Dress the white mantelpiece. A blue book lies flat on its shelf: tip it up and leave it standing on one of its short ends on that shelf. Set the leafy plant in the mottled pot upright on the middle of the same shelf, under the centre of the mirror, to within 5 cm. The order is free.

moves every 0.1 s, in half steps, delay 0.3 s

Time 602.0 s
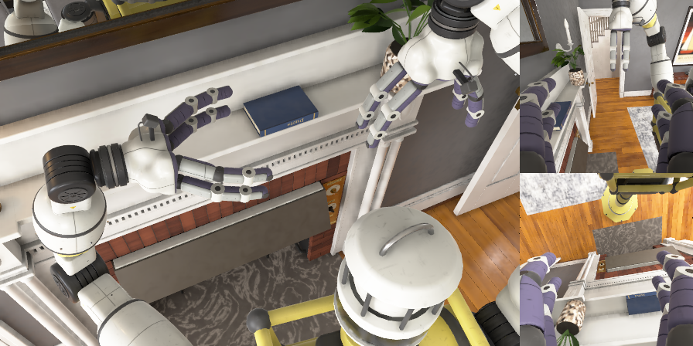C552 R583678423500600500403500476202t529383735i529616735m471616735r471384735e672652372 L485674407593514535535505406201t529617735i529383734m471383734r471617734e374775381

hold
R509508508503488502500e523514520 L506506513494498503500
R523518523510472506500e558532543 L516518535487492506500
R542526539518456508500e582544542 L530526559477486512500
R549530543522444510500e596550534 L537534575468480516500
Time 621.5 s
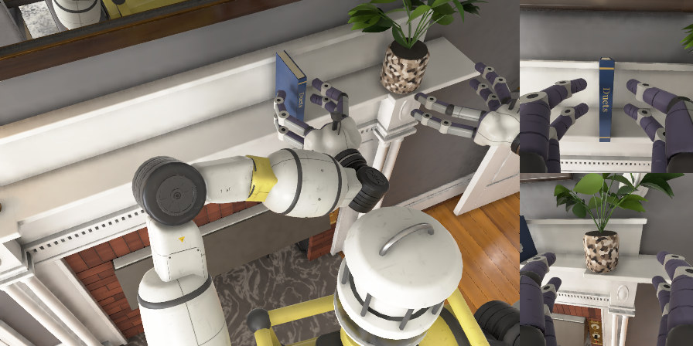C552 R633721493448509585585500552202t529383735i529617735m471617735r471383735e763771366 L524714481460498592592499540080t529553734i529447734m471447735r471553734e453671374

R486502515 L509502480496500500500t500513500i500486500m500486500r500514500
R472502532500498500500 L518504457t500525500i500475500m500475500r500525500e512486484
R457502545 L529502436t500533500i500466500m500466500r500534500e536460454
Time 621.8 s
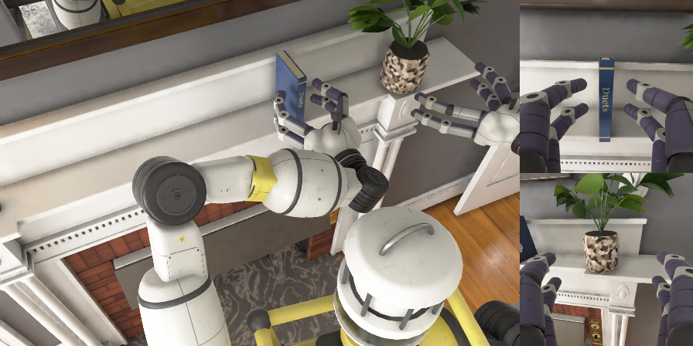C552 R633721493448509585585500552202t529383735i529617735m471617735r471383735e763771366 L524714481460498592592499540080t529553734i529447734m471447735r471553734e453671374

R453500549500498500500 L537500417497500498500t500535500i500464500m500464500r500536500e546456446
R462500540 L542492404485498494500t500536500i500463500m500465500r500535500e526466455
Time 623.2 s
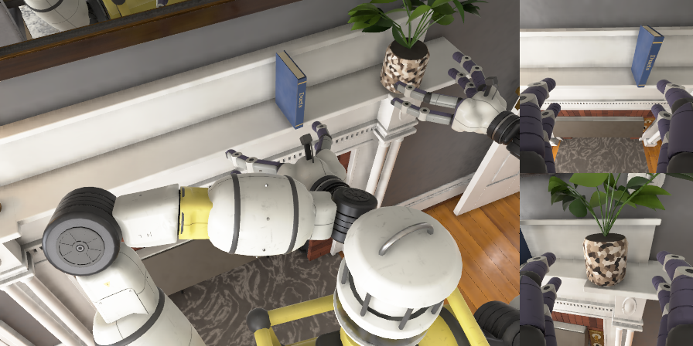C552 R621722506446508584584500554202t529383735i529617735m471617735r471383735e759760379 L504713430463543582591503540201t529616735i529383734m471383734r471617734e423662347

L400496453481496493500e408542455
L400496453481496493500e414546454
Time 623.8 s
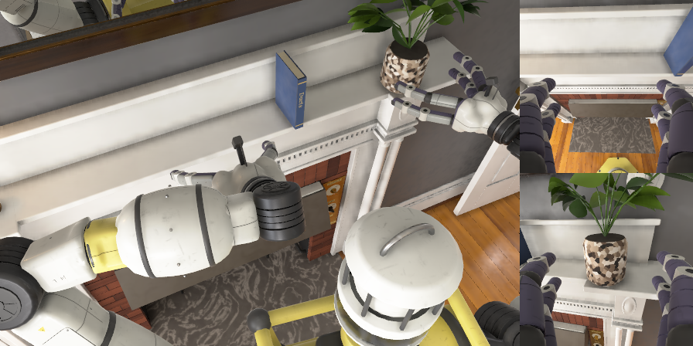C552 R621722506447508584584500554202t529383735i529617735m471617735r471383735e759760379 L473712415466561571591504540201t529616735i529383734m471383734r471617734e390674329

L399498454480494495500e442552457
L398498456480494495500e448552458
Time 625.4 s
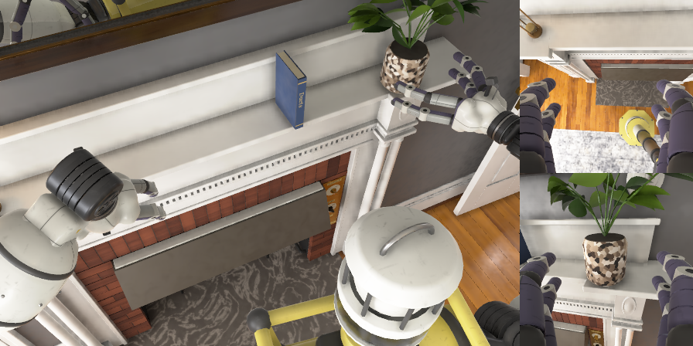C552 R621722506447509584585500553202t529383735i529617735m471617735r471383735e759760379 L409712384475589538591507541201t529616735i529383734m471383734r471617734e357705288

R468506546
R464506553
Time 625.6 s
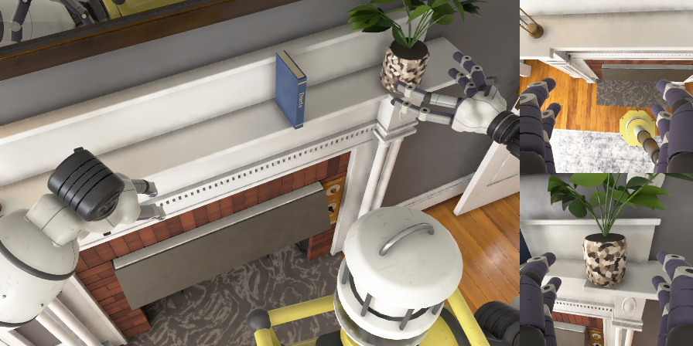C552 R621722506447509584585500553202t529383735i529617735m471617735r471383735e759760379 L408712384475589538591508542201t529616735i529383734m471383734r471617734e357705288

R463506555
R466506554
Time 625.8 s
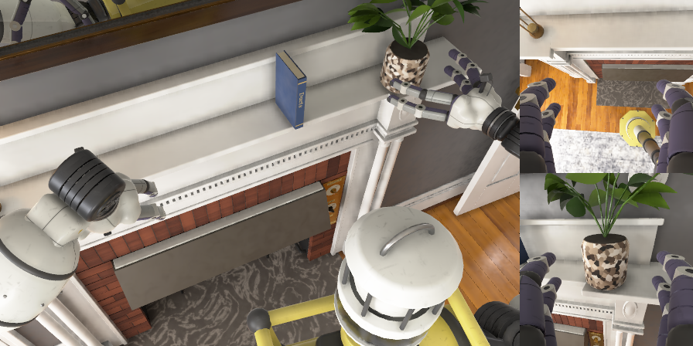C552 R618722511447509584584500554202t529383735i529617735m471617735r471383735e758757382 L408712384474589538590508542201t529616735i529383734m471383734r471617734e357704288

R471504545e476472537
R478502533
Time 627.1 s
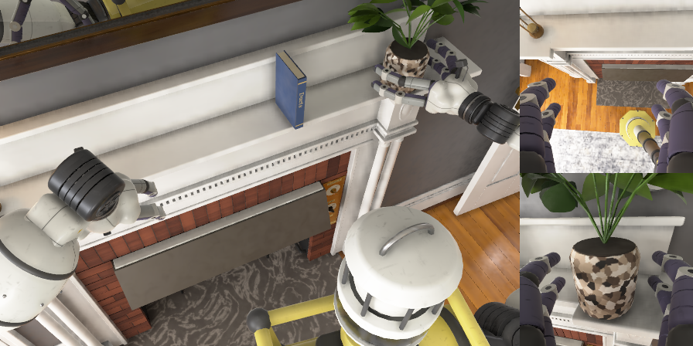C552 R608724526446509584584500554186t529394735i529605735m471605735r471395735e750748396 L408712384475589538590508542201t529616735i529383734m471383734r471617734e357704288

Rt500507500i500489500m500489500r500511500
Rt500508500i500489500m500489500r500511500
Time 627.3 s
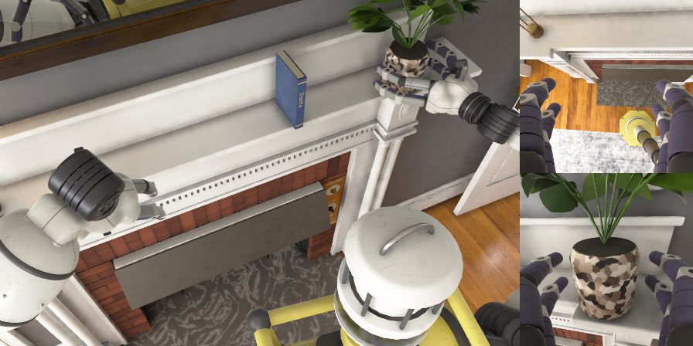C552 R608724526446509584584500554175t529399735i529599735m471599735r471401735e750748396 L408712384475589538590508542201t529616735i529383734m471383734r471617734e357704288

Rt500508500i500489500m500489500r500511500
Rt500509500i500489500m500489500r500511500
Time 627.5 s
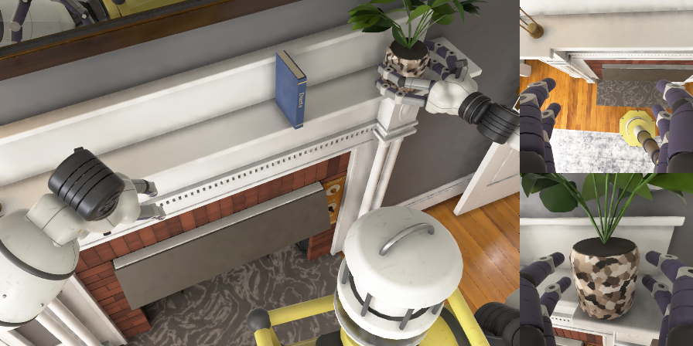C552 R608724526446509584584500554164t529402735i529592735m471592735r471408735e750748396 L408712384475589538590508542201t529616735i529383734m471383734r471617734e357704288

Rt500509500i500489500m500489500r500511500
Rt500509500i500489500m500489500r500511500
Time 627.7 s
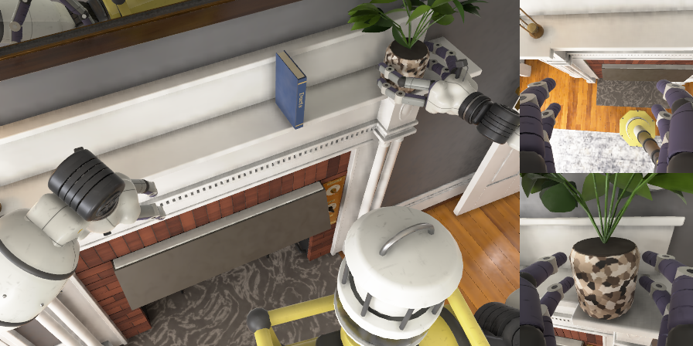C552 R608724526446509584584500554152t529408735i529585735m471585735r471415735e750748396 L408712384475589538590508542201t529616735i529383734m471383734r471617734e357704288

R500500500t500509500i500489500m500489500r500498500
Rt500510500i500501500m500501500
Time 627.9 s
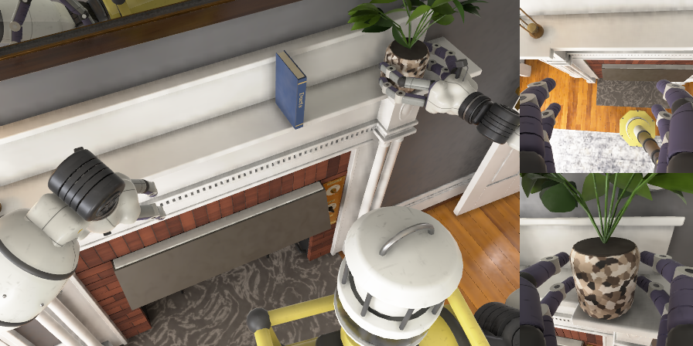C552 R608724526446509584584500554139t529413735i529578735m471578735r471422735e750748396 L408712384475589538590508542201t529616735i529383734m471383734r471617734e357704288

Rt500502500
Rt500504500i500492500m500492500r500512500
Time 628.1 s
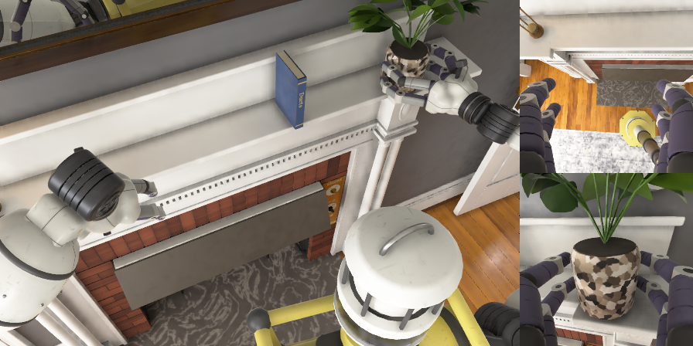C552 R608724526446509584584500554128t529419735i529573735m471573735r471425735e750748396 L408712384475589538590508542201t529616735i529383734m471383734r471617734e357704288

Rt500509499i500478498m500478498r500521499
Rt500516499i500470497m500470497r500528498
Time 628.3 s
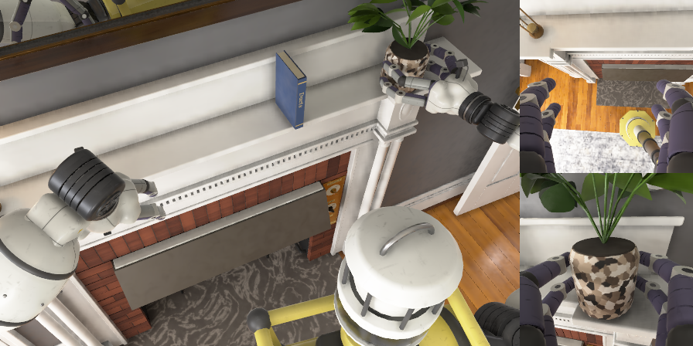C552 R608724526446509584584500554123t529423735i529571735m471572735r471422735e750748396 L408712384475589538590508542201t529616735i529383734m471383734r471617734e357704288

Ri500472497m500473497
Ri500474497
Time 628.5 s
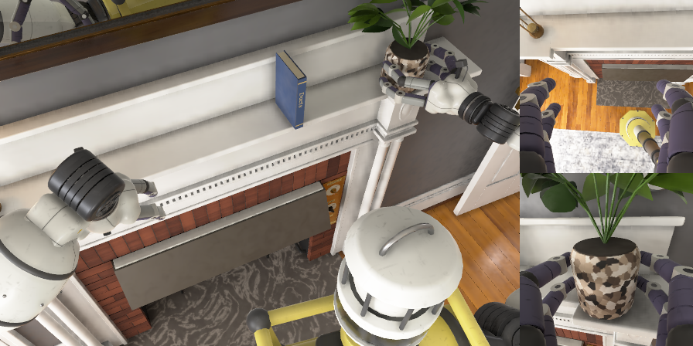C552 R608724526447509584584500554124t529424735i529573735m471573735r471424735e750748396 L408712384475589538590508542201t529616735i529383734m471383734r471617734e357704288

hold
hold
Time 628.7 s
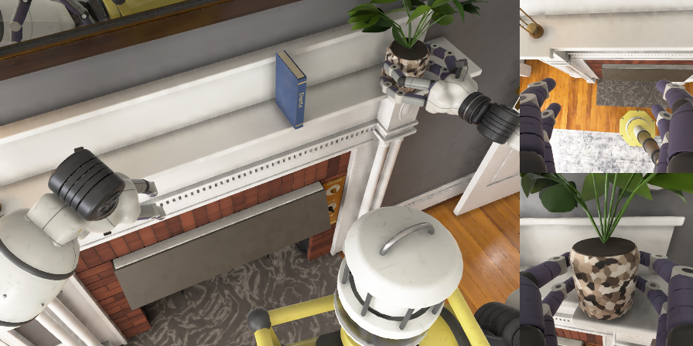C552 R608724526446509584584500554121t529424735i529570735m471570735r471424735e750748396 L408712384475589538590508542201t529616735i529383734m471383734r471617734e357704288

R505488484
R511478465
R519472437
R523474414
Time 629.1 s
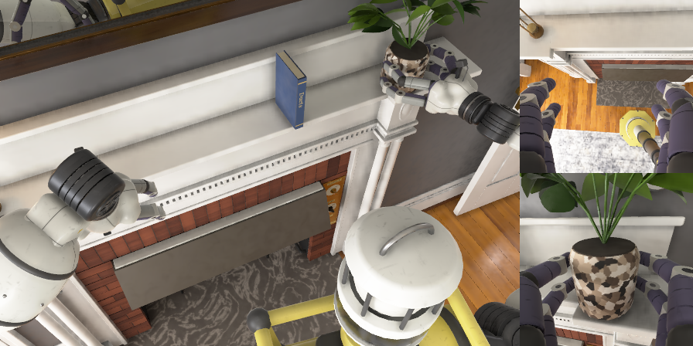C552 R608724526446509584584500554121t529424735i529570734m471570734r471424735e750748396 L408712384475589538590508542201t529616735i529383734m471383734r471617734e357704288

R521480401
R515482400502498501500
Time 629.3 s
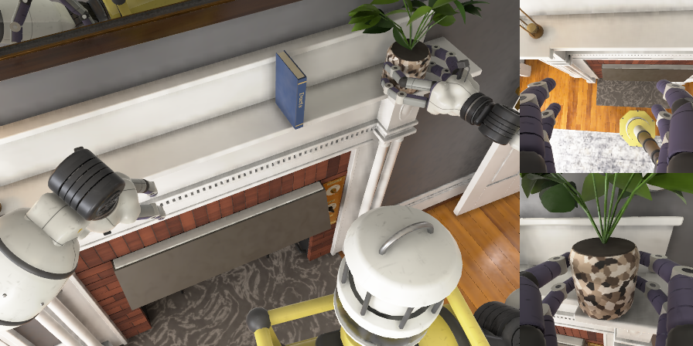C552 R609723523447510584584500554121t529424735i529570734m471570734r471424735e751749394 L408713385475589538590508542201t529616735i529383734m471383734r471617734e357705288

R494482404502496501500
R471486404
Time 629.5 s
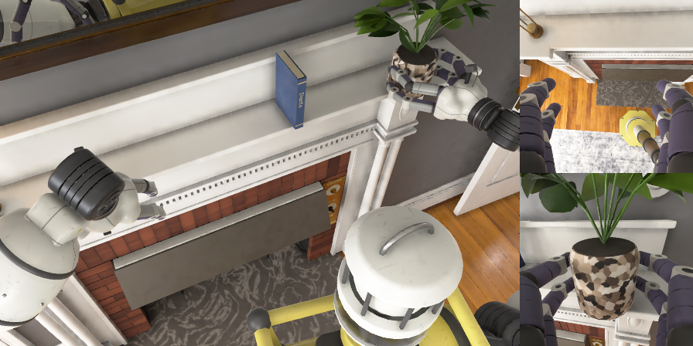C552 R611721514447510584585500553121t529424735i529570734m471570734r471424735e754751390 L408712384475589538591508542201t529616735i529383734m471383734r471617734e357705288

R444486418500494500500e496478507
R421488430500492500500e485456526
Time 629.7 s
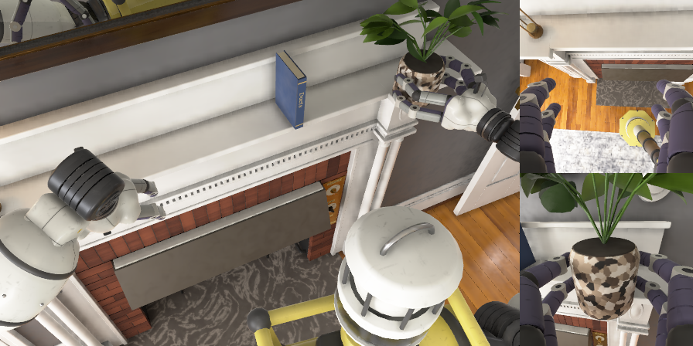C552 R613719503447509584585500553121t529424735i529570734m471570734r471424735e757755384 L408712384475589538591508542201t529616735i529383734m471383734r471617734e357705288

R407490445500492500500e472440544
R400492453501492498500e462434557
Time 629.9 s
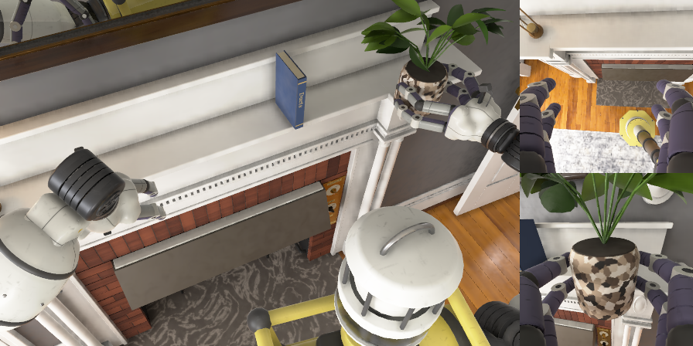C552 R611718493446509584584500554121t529424735i529570734m471570734r471424735e757756382 L409712384475589538591508542201t529616735i529383734m471383734r471617734e357705288

R399494454501490498500e456432555
R399494454502488501500e449430551
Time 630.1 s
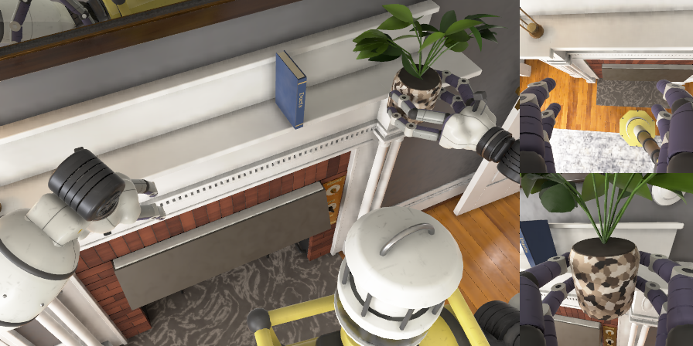C552 R603717485444509582583501556121t529424735i529570734m471570734r471424735e756751385 L408712384475589538590508542201t529616735i529383734m471383734r471617734e357705288

R399494454502490501500
R403490456500490500500
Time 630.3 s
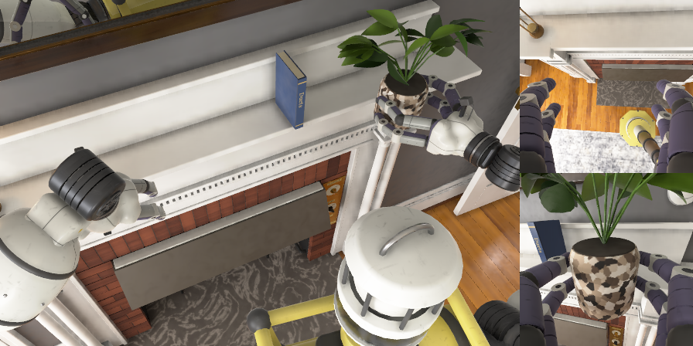C552 R592717480443509581582500558121t529424735i529570734m471570734r471424735e751744391 L408712384474589538590508542201t529616735i529383734m471383734r471617734e357704288

R399492454501490498500e429430558
R399492454503490499500e422430554
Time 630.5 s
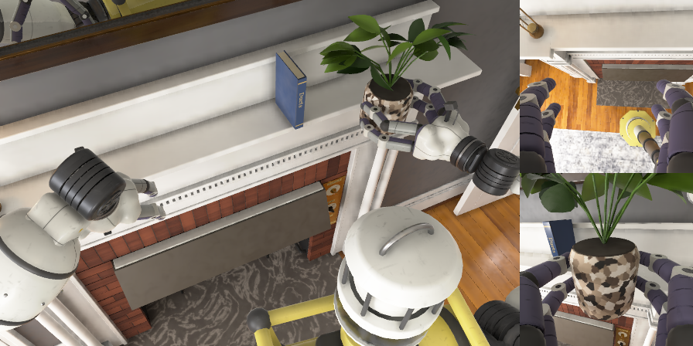C552 R581717475440509579580500560121t529424735i529570734m471570734r471424735e746735398 L408712384474589538590508542201t529616735i529383734m471383734r471617734e357704289

R402494454502490501500e419434547
R405496453502490501500e415440545
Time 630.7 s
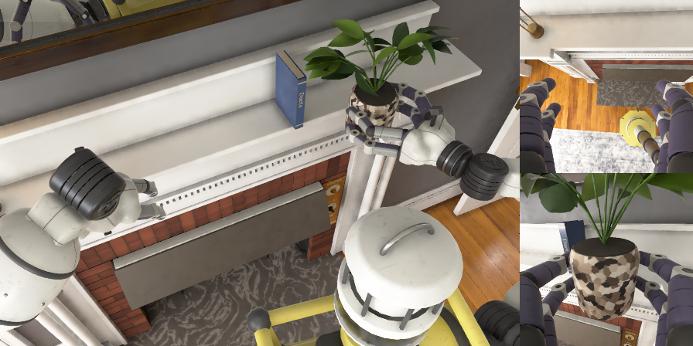C552 R570716471438509578578500562121t529424735i529570734m471570734r471424735e739728404 L408712384474589538590508542201t529616735i529383734m471383734r471617734e357704289

R402494454502490501500e408442546
R401494455500490500500e404444541
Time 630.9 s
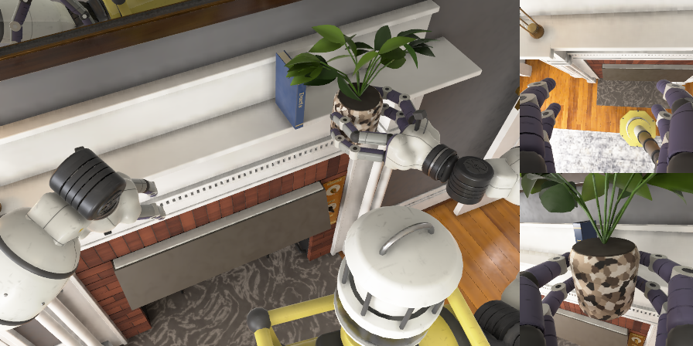C552 R559715466436509576576500565121t529424735i529570734m471570734r471424735e730719411 L408712384474589538590508542201t529616735i529383734m471383734r471617734e357704289

R401494455500490500500e401448537
R404494455502490501500e400452532
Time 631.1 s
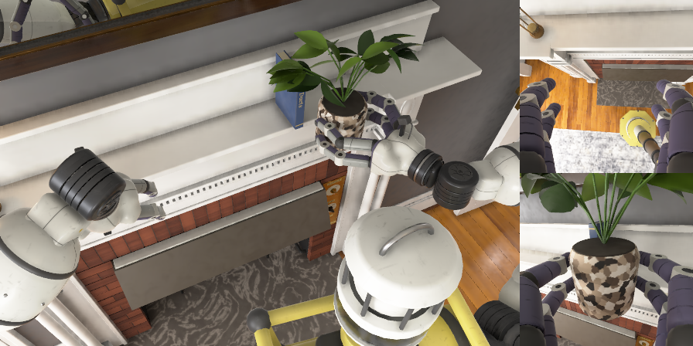C552 R548715461434509574575500567121t529424735i529570734m471570734r471424735e720712416 L408712384474589538590508542201t529616735i529383734m471383734r471617734e357704289

R402494458502490501500e397458530
R399494463502490501500e396464527
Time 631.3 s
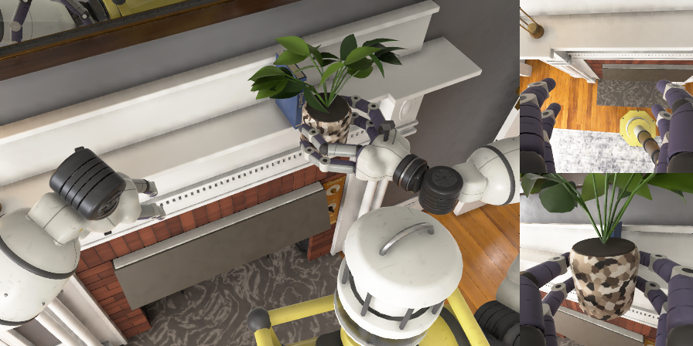C552 R537715456432509573573500568121t529424735i529570734m471570734r471424735e710705421 L408712384474589538590508542201t529616735i529383734m471383734r471617734e357704289

R400496476502492501500e398474528
R403498487501492503500e403484526
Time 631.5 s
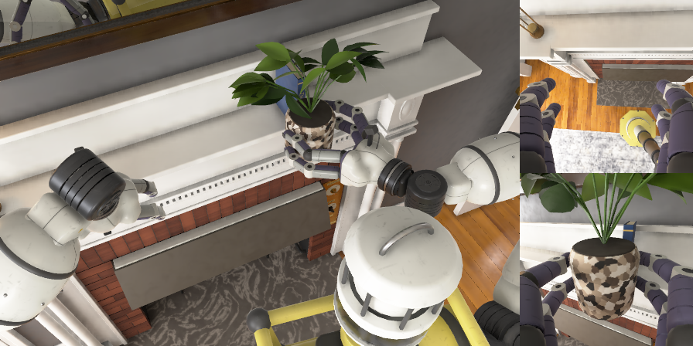C552 R527715452430510571571500570121t529424735i529570734m471570734r471424735e699699425 L408712384474589538590508542201t529616735i529383734m471383734r471617734e357704289

R404502501501492503500e411496529
R408506515502492501500e417506527
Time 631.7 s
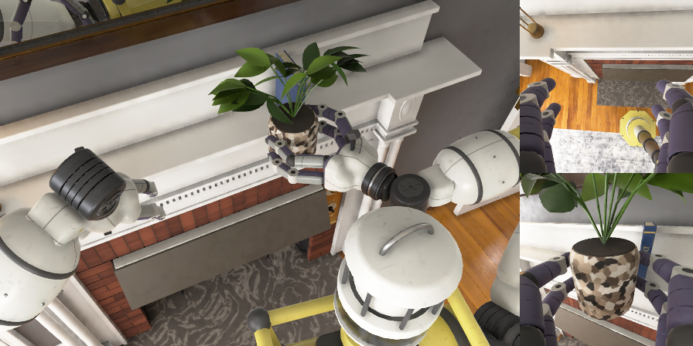C552 R515715448428510569569500572121t529424735i529570734m471570734r471424735e687694428 L408712384474589538590508542201t529616735i529383734m471383734r471617734e357704289

R412506527502492501500e426514526
R418508537e434522529
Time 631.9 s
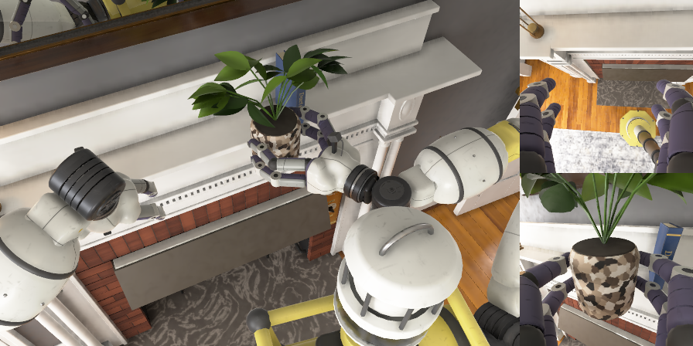C552 R504715446427510568568500573121t529424735i529570734m471570734r471424735e675691430 L408712384474589538590508542201t529616735i529383734m471383734r471617734e357704289

R423510548501494503500e440526527
R430510552
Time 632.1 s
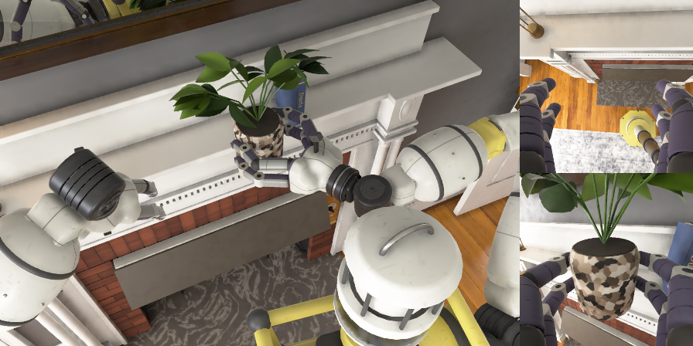C552 R493716448426510566567500575121t529424735i529570734m471570734r471424735e665691433 L408712384474589538590508542201t529616735i529383734m471383734r471617734e357704289

R433510555
R438510554502496501500
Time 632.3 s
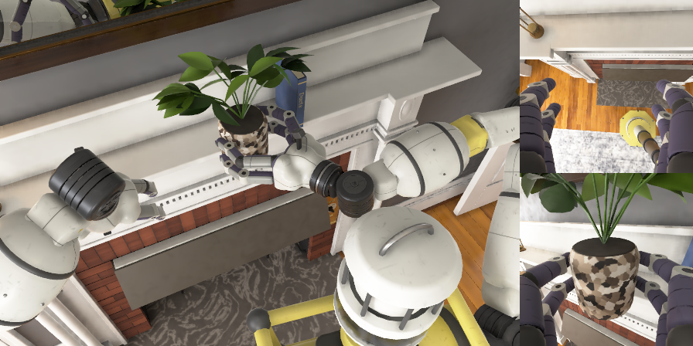C552 R484717451425510565565500576121t529424735i529570734m471570734r471424735e657692436 L408712384474589538590508542201t529616735i529383734m471383734r471617734e357704289

R456516546e470528519
R476518537e483526518
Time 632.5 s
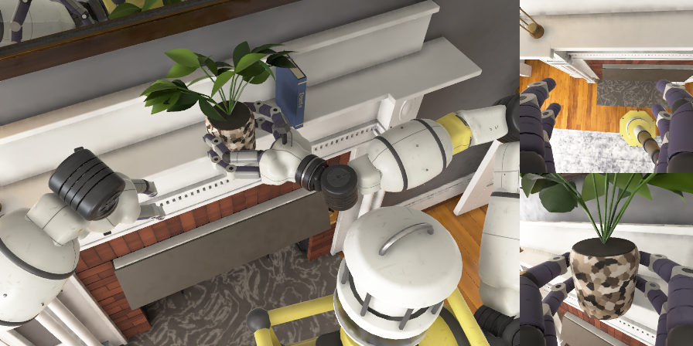C552 R477718455424510564565500576121t529424735i529570734m471570734r471424735e651694439 L408712384474589538590508542201t529616735i529383734m471383734r471617734e357704289

R492516521e494524515
R500512512e499516509
